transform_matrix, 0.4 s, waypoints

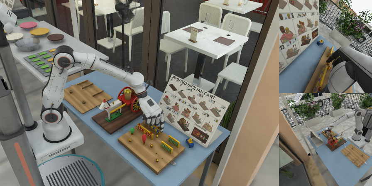R 546 -333 56, 0 0 -100, 15 -99 0, 84, tips 21 -6 177, 21 138 178, 9 61 100, -14 57 89, -30 56 81. Base. Camera -170 -1114 1048, 50 64 -59, 80 -59 3
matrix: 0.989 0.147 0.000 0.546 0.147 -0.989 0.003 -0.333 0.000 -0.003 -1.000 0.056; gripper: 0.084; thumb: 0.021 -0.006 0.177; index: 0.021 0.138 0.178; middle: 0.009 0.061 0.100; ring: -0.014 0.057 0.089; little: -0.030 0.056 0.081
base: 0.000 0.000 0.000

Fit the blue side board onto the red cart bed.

matrix: 0.989 0.148 0.000 0.546 0.148 -0.989 0.003 -0.333 0.000 -0.003 -1.000 0.082; gripper: 0.069; thumb: 0.021 0.011 0.179; index: 0.021 0.121 0.180; middle: 0.010 0.061 0.093; ring: -0.015 0.058 0.082; little: -0.030 0.058 0.075
